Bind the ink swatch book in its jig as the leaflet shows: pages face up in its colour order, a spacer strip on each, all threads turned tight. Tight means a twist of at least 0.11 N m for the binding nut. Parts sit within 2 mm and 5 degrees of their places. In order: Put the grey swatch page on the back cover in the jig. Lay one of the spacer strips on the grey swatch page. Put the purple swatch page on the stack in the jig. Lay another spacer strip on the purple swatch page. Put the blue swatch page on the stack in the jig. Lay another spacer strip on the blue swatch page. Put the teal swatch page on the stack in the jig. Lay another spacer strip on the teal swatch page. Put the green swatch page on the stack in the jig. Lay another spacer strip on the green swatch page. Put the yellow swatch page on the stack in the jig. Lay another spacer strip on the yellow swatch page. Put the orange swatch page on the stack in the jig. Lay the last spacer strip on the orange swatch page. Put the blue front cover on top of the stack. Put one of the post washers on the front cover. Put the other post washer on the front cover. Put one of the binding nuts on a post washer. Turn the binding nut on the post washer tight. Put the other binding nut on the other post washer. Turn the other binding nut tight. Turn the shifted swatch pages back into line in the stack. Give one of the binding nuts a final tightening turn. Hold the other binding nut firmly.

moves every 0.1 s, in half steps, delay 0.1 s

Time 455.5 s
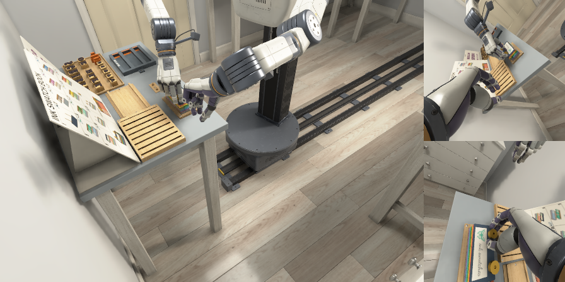C546 R458645452499600500526501403028t515525624i524568625m506568626r490540566l479539559e431587553 L482618396469595492553511416013t515467625i524440625m507439626r490460566l479461560e552589441

R499502498499418498500
R499500498500412500500
R502500499500412500500e550516436
R499500498500416500500
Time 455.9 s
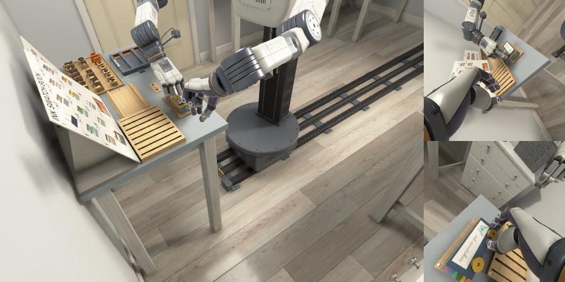C546 R458645452500600500575500434028t515525624i524568625m506568626r490540566l479539559e438594545 L482618396469595492553511416013t515467625i524440625m507439626r490460566l479461560e552589441

R499500498500420500500
R500500500500440500500
R502500499501470502500
R498500501501492502500
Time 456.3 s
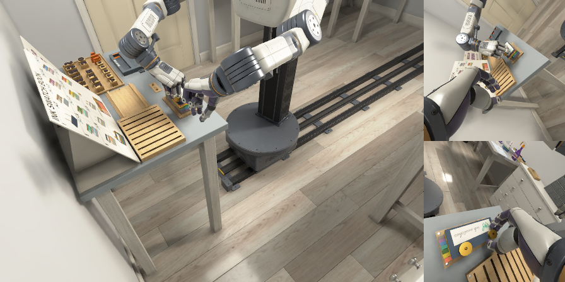C546 R458645452501600499597499476028t515525624i524568625m506568626r490540566l479539559e450593533 L482618396469595492553511416013t515467625i524440625m507439626r490460566l479461560e552589441

hold
hold
Rt500502500i500499500m500498500
Rt500505500i500495500m500495500
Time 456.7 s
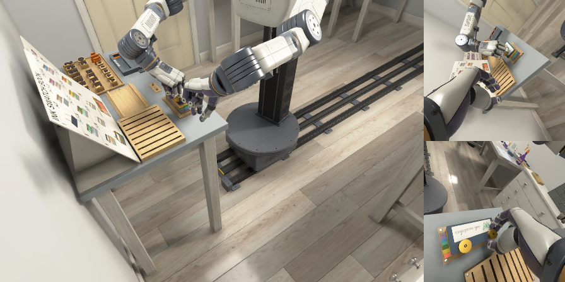C546 R458645452500600500597500477028t515525624i524568625m506568626r490540566l479539559e450593532 L482618396469595492553511416013t515467625i524440625m507439626r490460566l479461560e552589441

Rt500505500m500495500
Rt500505500i500495500m500494500
Rt500502499i499500500m500499499
Rt500506498i499498499m500497498r500500499l500500499
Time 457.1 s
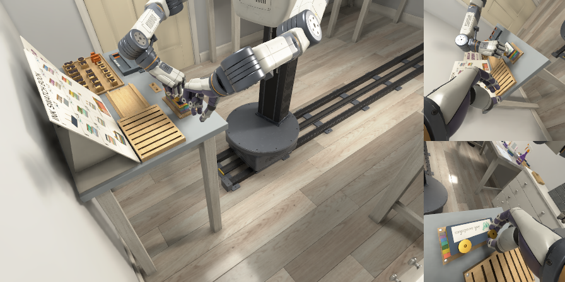C546 R458645452500600500597500477020t515529625i524564625m506564626r490540566l479539559e450593532 L482618396469595492553511416013t515467625i524440625m507439626r490460566l479461560e552589441

Rt501510497i499497499m500496498r500500497l501500497
R500500500500520500500
R500500500501550502500i500496499m500495498r500500497l501501497
R498498501500570500500r500500497l501500497e425500578
R501498502497580499500t500506499i500497500m500496499l500500498
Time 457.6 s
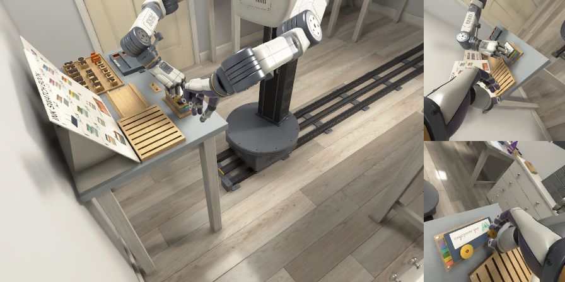C546 R458645452499600500590501456018t515530624i524563625m506564625r490540562l479540556e445594537 L482618396469595492553511416013t515467625i524440625m507439626r490460566l479461560e552589441

R503498501497586499500t500507498i499498499r500500497l500500498e440470567
R502500499500586500500t501508498i499497499m500494498l500500498
R500500500500582500500t501509498r500501497l500501498
R500500500499576498500t501507498l500501498
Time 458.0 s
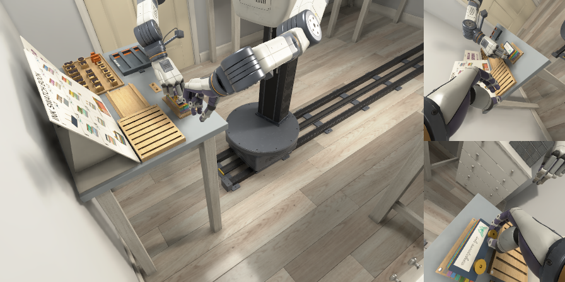C546 R458645452499600501545501411017t515531624i523562625m507564626r490540559l479540553e432586552 L482618396469595492553511416013t515467625i524440625m507439626r490460566l479461560e552589441

R500500500499572498500t501508498
R500500500499574498500r500501499l500501499e500470500
R502500499500578500500t501505499i500499500m499495498e502510495
R502500499500582500500t501506499i500498500r499502499e508544488 Le501502502
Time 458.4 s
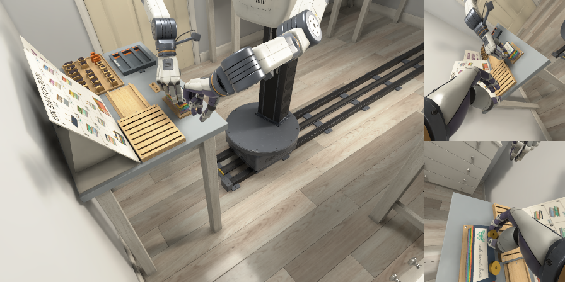C546 R458645452500600500502500400017t515531624i524562625m507564626r490541557l478541552e431580553 L482618396469595492553511416013t515467625i524440625m507439626r490460566l479461560e552589441

R500500500500594500500t502507498m499494497e520542471
R500500500500608500500t502509498i499497499
R501500497501616502500t501508498
R501500497501620502500m500494498e567504421
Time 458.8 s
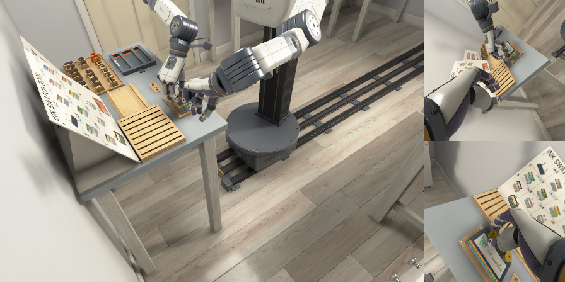C546 R458645451500600500431500428017t516531624i523562625m506564625r490543556l478541551e438587544 L482618396469595492553511416013t515467625i524440625m507439626r490460566l479461560e552589441

R500500500502620499500
R500500500502622499500i500497499
R501502502503620501500e601510419
R503500501503616501500
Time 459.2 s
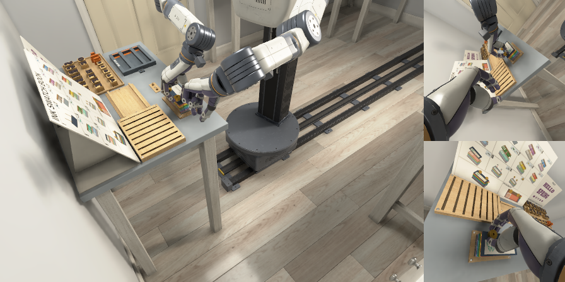C546 R458645451500600499400500503017t515531624i524562625m506563625r490543556l478541551e454590529 L482618396469595492553511416013t515467625i524440625m507439626r490460566l479461560e552589441

R503498501503586501500
R503502503502544499500
hold
Rt500505499i500499500m500495499
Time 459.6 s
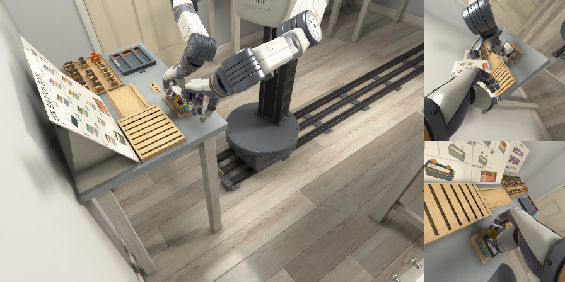C546 R458645451500600500409500541017t516531624i524562625m506563625r490543556l478541551e466591522 L482618396469595492553511416013t515467625i524440625m507439626r490460566l479461560e552589441

Rt500506498m500495498
Rt500507498i499498499
Rt500503499i500499499m500498499
Rt500499500i500500499m499500500
Rt500497500i500502500m500502500
Rt500496500i500504500m500504500
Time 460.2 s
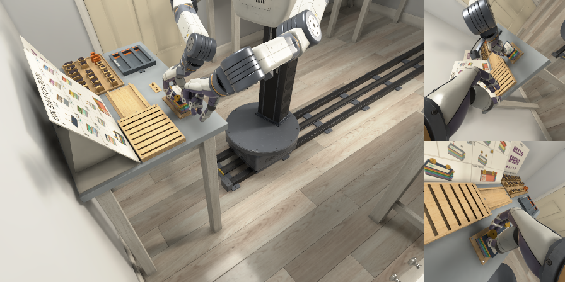C546 R458645451500600500409500541020t516529624i524563625m506565625r490543556l478541551e466591522 L482618396469595492553511416013t515467625i524440625m507439626r490460566l479461560e552589441

hold
hold
Rt500499500i500502501r500499504l500499503
hold
R500498500500472500500l501497504e468488517
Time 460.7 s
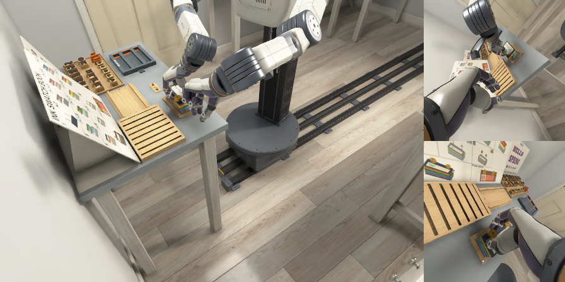C546 R458645451500600500409500541027t516526624i524568625m506568625r490542559l478541553e466591522 L482618396469595492553511416013t515467625i524440625m507439626r490460566l479461560e552589441

R500498500500430500500r500498504l501499505
R497500503500398500500
R499500503500386500500r500498503
R501500502499382498500r500500502l500500502e409482576
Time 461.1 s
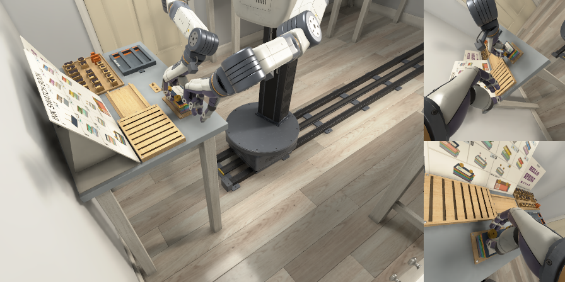C546 R458645451500600500400500491027t516526624i524568626m506568625r490540563l479539558e449588532 L482618396469595492553511416013t515467625i524440625m507439626r490460566l479461560e552589441

R501500502499382498500r500500502
R501500502500382500500e427488581
R498500501500382500500r500501501
R497498499499392498500e457494559
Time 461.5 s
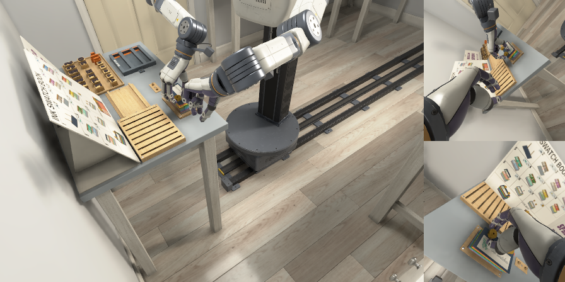C546 R459645452499600501440500420027t516526624i524568626m506568625r490540565l478539560e435585547 L482618396469595492553511416013t515467625i524440625m507439626r490460566l479461560e552589441

R497500499499404498500e470490545
R497498499499414498500
R499498498499420498500
R497498497498420496500
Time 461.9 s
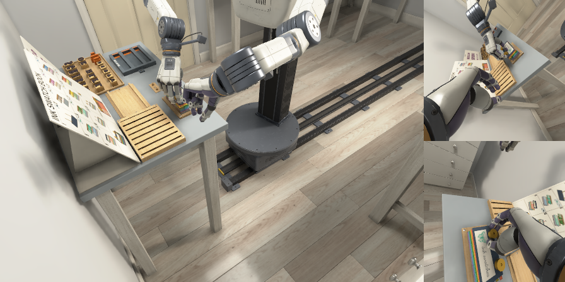C546 R459645452499600501496501400027t515526624i524568626m506568625r490540566l478539560e431584553 L482618396469595492553511416013t515467625i524440625m507439626r490460566l479461560e552590441

R497502499499422498500
R497502499499418498500e518530476
R499500498500414500500
R499500498500410500500
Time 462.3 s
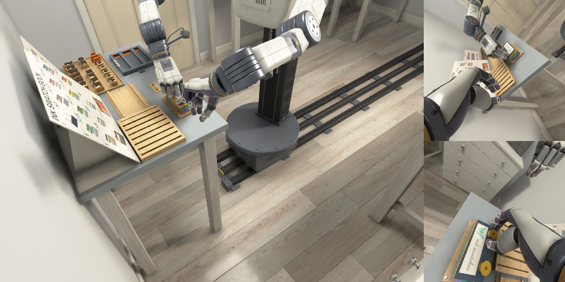C546 R458645452500600500556500417027t515526624i524568626m506568625r490540566l478539560e434592550 L482618396469595492553511416013t515467625i524440625m507439626r490460566l479461560e552589441

R502502499500412500500
R499500498500416500500
R499500498500424500500
R500500500500452500500
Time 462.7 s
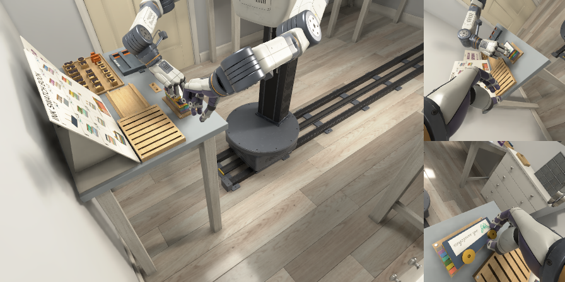C546 R458645452500600500593500463027t515526624i524568626m506568625r490540566l478539560e447594535 L482618396469595492553511416013t515467625i524440625m507439626r490460566l479461560e552589441

hold
hold
hold
hold
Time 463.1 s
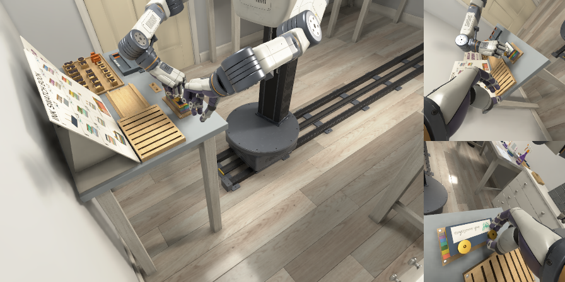C546 R458645452500600500597500477027t515526624i524568626m506568625r490540566l478539560e451593532 L482618396469595492553511416013t515467625i524440625m507439626r490460566l479461560e552589441

hold
R502500499
hold
R499500498
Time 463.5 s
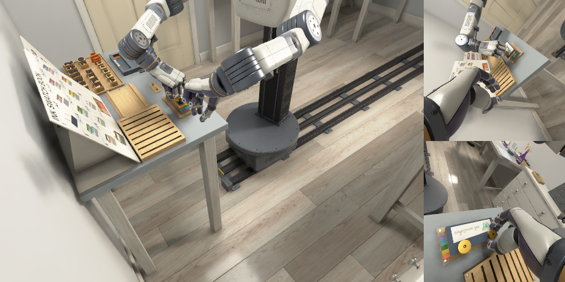C546 R458645452500600500597500477027t515526624i524568626m506568625r490540566l478539560e450593532 L482618396469595492553511416013t515467625i524440625m507439626r490460566l479461560e552589441

R499500498
hold
Ri500498500m500499500
Rt500504500i500494500m500495500
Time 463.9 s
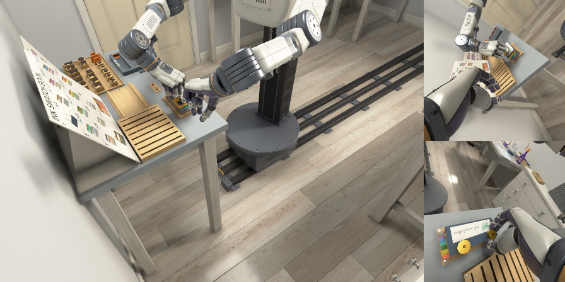C546 R458645451500600500597500477027t515526624i524568626m506568625r490540566l478539560e451593532 L482618396469595492553511416013t515467625i524440625m507439626r490460566l479461560e552589441

Rm500495500
Rt499504500i499494500m500495500
Rt500501500i499498500m500499500
Rt500505499i499497499m500498499r500500499l501500499
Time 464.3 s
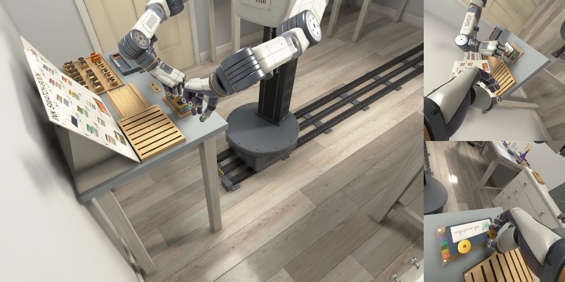C546 R458645452500600500597500477020t515528624i524562626m506563626r490540566l478539560e451593532 L482618396469595492553511416013t515467625i524440625m507439626r490460566l479461560e552589441

Rt501510497i499496498m500497498r500500497l501500497
R500500500500518500500e471496524
R500500500500548500500t501510497i499494498m500495498r500500497l501500497
R499500503500572500500t501509498r500500497l501500497
R501498502497580499500
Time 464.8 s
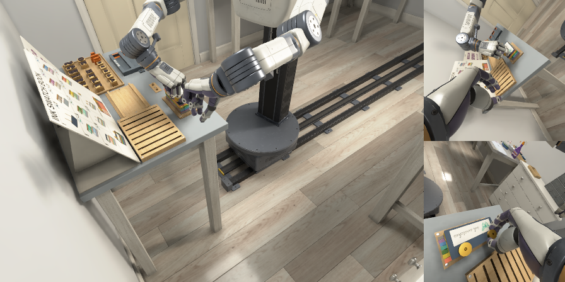C546 R458645451499600500590501457018t515530624i523562625m506562625r490540562l479539556e441593541 L482618396469595492553511416013t515467625i524440625m507439626r490460566l479461560e552589441

R503498501498584501500r500500497l500500498e442476570
R503500501500586500500
R503500501499584498500t502510498r500501497l500500498e470446536
R503500501497578499500
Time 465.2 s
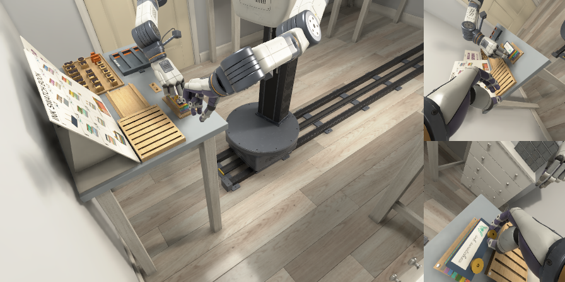C546 R458645452499600501551501414018t514529624i523561625m507562625r490540559l479539554e432587552 L482618396469595492553511416013t515467625i524440625m507439626r490460566l479461560e552589441

R501500502498574501500
R501500502500576500500r500501499l500501499e498486501
R502500499500578500500e504522494 Le502500499
R500502500500584500500e509548487 Le502500499
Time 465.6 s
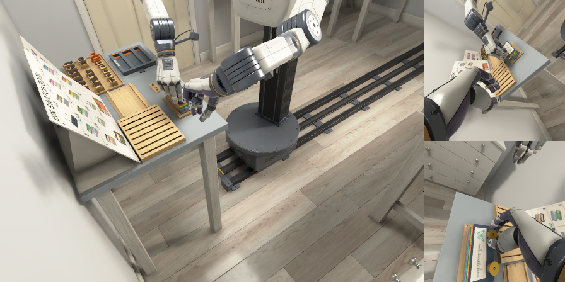C546 R458645452500600500500500400018t514530624i523562625m507563625r490541557l479540552e431582553 L482618396469595492553511416013t515467625i524440625m507439626r490460566l479461560e552589441

R499500498501594502500t503509498r499501499l500501499
R499500498501608502500
R499500498501616502500
R500500500501620502500
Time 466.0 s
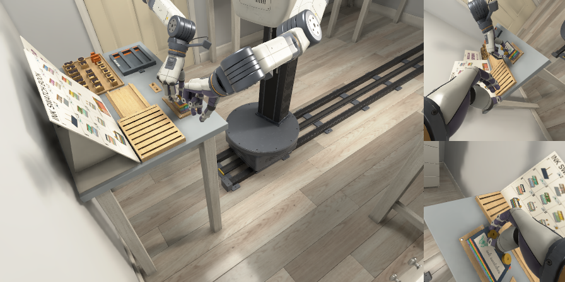C546 R458645452501600500437501423017t516530624i523561625m507563625r490542556l478541551e438587544 L482618396469595492553511416013t515467625i524440625m507439626r490460566l479461560e552589441

R500500500501620502500
R502500499503620501500e590512422
R502500499503618501500e600502421
R502500499503614501500
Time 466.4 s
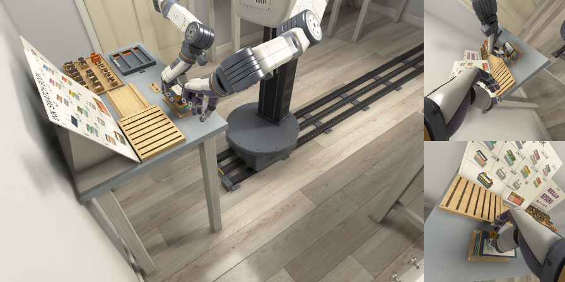C546 R458645451501600499400501495017t516530624i523561625m507563625r490542556l478541551e455589528 L482618396469595492553511416013t515467625i524440625m507439626r490460566l479461560e552589441

R503500501503582501500
R503500503503540501500
Rt500508497i500496499m499494498r500501499l500501500
R502500504
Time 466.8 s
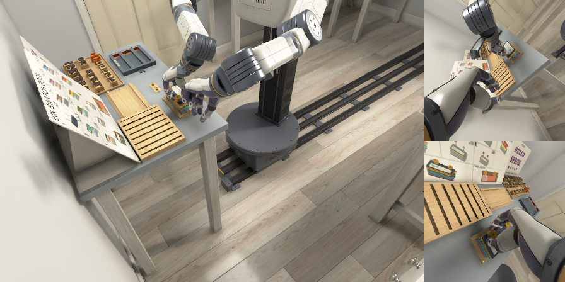C546 R458645451500600500409500541017t516530624i523561625m507563625r490542556l478541551e466591522 L482618396469595492553511416013t515467625i524440625m507439626r490460566l479461560e552589441

Rt500507498
Rt500509498
hold
Rt499509498
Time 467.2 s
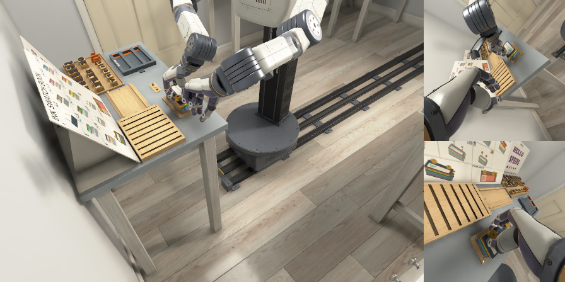C546 R458645451500600500409500541017t516530624i524561625m506562625r490543556l478542551e466591522 L482618396469595492553511416013t515467625i524440625m507439626r490460566l479461560e552589441

hold
Rt499508498i499497499m500496499
Rt500503500i500499500m500498500
Rt500499500i500501500m500501500
Rt500497500i500503500m500503500
Rt500496500i500504500m500504500
Rm500503500
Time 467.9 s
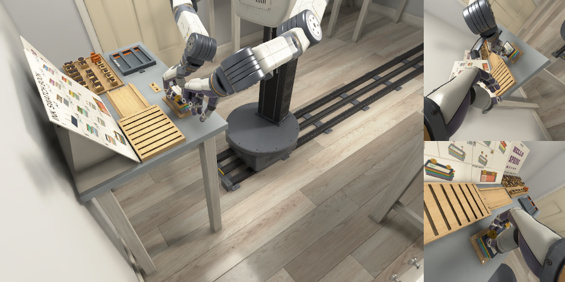C546 R458645451500600500409500540021t516528624i524564625m506565625r490543556l478542551e465591522 L482618396469595492553511416013t515467625i524440625m507439626r490460566l479461560e552589441

Rt500499500
Ri500503500m500501500r500499502l500499501
R500500500500498500500t499500500m500501500r500498506l501498505
R499500498500466500500r500499505l501499503
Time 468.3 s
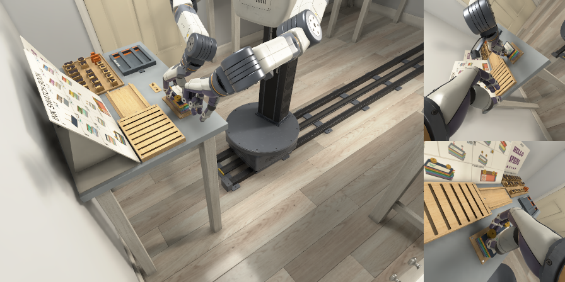C546 R458645451500600500408500540027t516526624i524567625m506568625r490542558l478541553e465591522 L482618396469595492553511416013t515467625i524440625m507439626r490460566l479461560e552589441

R499500498500422500500r500499503l501499505e425486543
R499500503500394500500i499500500r500498504l500500503
R500500504500384500500l500500502
R501500502500382500500l500500502e410482578
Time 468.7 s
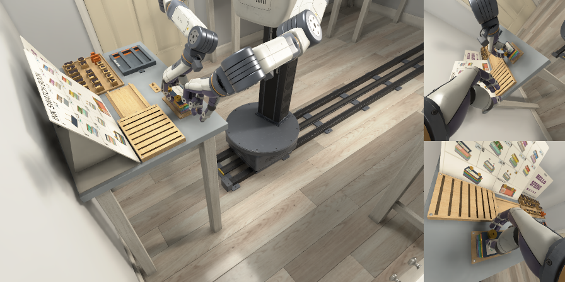C546 R458645451500600500403500476027t515526624i524568625m506568625r490539564l478540557e449588533 L482618396469595492553511416013t515467625i524440625m507439626r490460566l479461560e552589441

R501500502500382500500r500500502
R501500502501382497500e429488581
R499500503501382497500r500501501l501499501
R497498499499392498500r500501501e459492556
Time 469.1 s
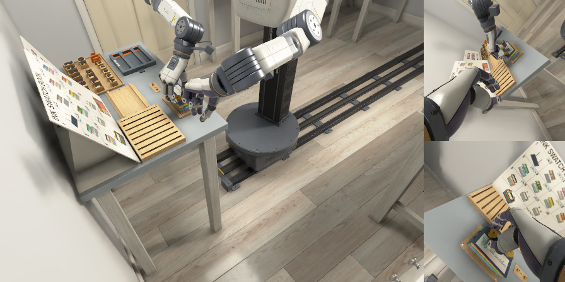C546 R459645452500600502452501413027t515526624i523568625m506568625r490540565l478540559e435586548 L482618396469595492553511416013t515467625i524440625m507439626r490460566l479461560e552589441

R497498499497406499500
R499498498497416499500e483500530
R500502500499420498500
R497500497499422498500
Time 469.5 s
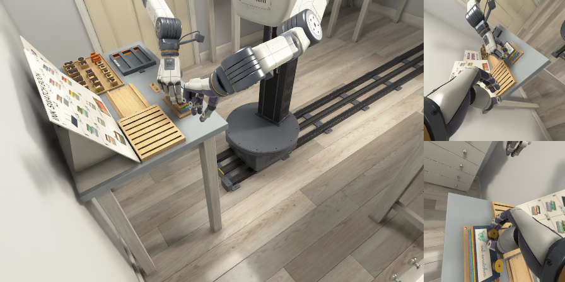C546 R459645452499600501513501401027t515526624i523568625m506568625r490540566l479539560e431586554 L482618396469595492553511416013t515467625i524440625m507439626r490460566l479461560e552588441

R497500499499422498500
R499500498499416498500e519532474
R499500498499412498500
R499500498500410500500
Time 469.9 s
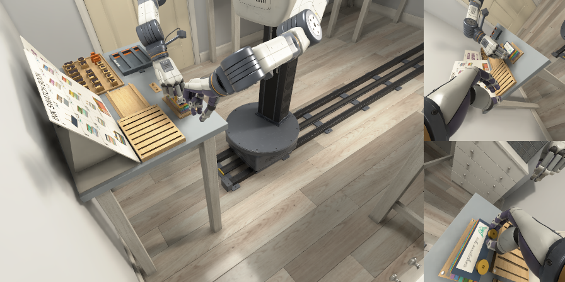C546 R458645452500600500564500423027t515526624i523568625m506568625r490540566l479539560e434592549 L482618396469595492553511416013t515467625i524440625m507439626r490460566l479461560e552589441

R500500500500412500500
R499500498500414500500
R500500500500430500500
R502500499500460500500
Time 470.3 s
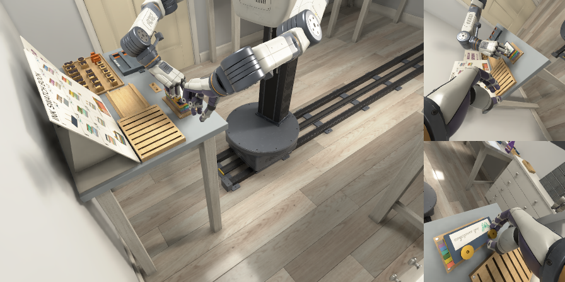C546 R458645452501600500596499471027t515526624i523568625m506568625r490540566l479539560e448594534 L482618396469595492553511416013t515467625i524440625m507439626r490460566l479461560e552589441

hold
hold
hold
R500500500501500502500
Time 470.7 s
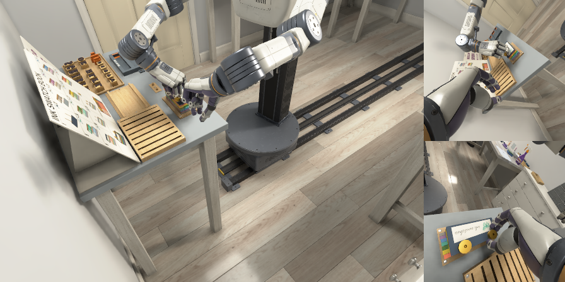C546 R458645452501600500597499477027t515526624i523568625m506568625r490540566l479539560e450593532 L482618396469595492553511416013t515467625i524440625m507439626r490460566l479461560e552589441

Rt500504500i500497500m500496500
Rt500505500i500495500m500495500
Rt500505500m500495500
Rt500499500i500495500m500495500
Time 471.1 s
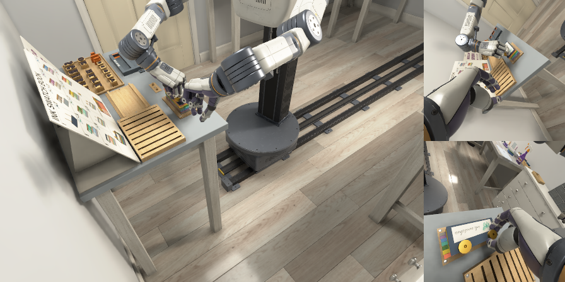C546 R458645452500600500597500477020t515529625i523564625m506564626r490540566l479539560e450593532 L482618396469595492553511416013t515467625i524440625m507439626r490460566l479461560e552589441

Rt500503499i500499500m500498499
Rt500508498i500498499m500497498r500500497l500500498
R500500500500502500500t501512497i500498499m500497498
R500500500500526500500r500500497l501500497e464500532
R500500500500556500500i499496499m500495498r500500497
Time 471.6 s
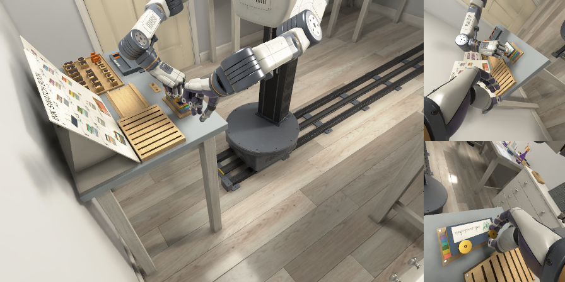C546 R458645452500600500597500475018t516530624i524563625m506563625r490540564l479539558e450593532 L482618396469595492553511416013t515467625i524440625m507439626r490460566l479461560e552589441

R501500502500576500500r500500497l501501498
R503498501497582499500t500508498i499497499r500500497l500500498e433490574
R502500499498586501500t500507498r500500497l500500498
R500500500500586500500t501507498l500500498e460452551
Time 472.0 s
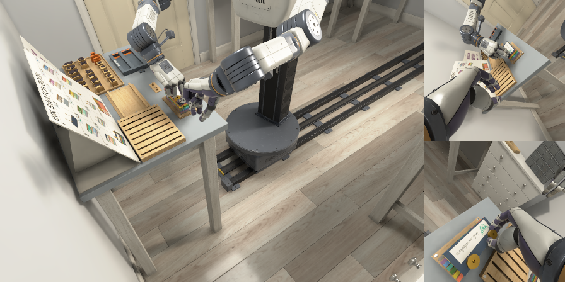C546 R458645452499600500565501424017t515530624i523562625m506563625r490540560l479539554e434591549 L482618396469595492553511416013t515467625i524440625m507439626r490460566l479461560e552589441

R502498499499582498500t501508498r500501498l500501498
R502498499499578498500t502510497r500501498l500501498
R502500499499576498500e496456506
R502500499499576498500t502509498i500497499m500494498r500501499l500501499e499494498
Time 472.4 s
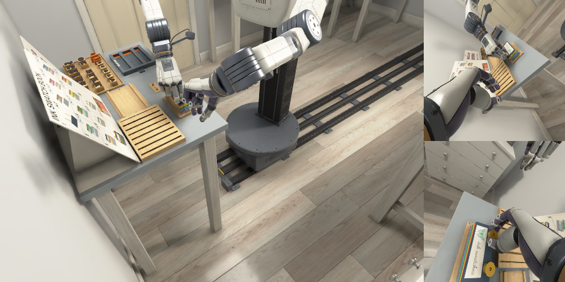C546 R458645452499600500516501401017t515531624i523562625m506564625r490541557l478541552e431581553 L482618396469595492553511416013t515467625i524440625m507439626r490460566l479461560e552589441

R502500499500580500500r500501499l500501499e506530493 Le500500500
R502500499500586500500e512548483
R500500500500598500500
R501500497500610500500r499501499
